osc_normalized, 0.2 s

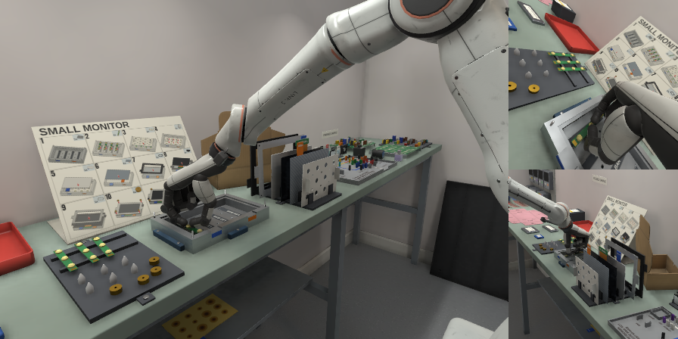R 722 59 17, 3 2 -100, 87 48 4, 0, tips 24 52 155, 26 78 157, 9 63 90, -14 60 81, -31 59 73. Base. Camera 129 449 339, 66 -71 -25, -73 -68 -2

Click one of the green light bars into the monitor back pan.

[0.001, -0.002, -0.003, 0.012, 0.005, -0.049, 1.00, 0.000, 0.000, 0.000, 0.000, 0.000, 0.000, 0.000, 0.000, 0.000, 0.000, 0.000, 0.000, 0.000, 0.000, 0.000, 0.000, 0.000, 0.000]
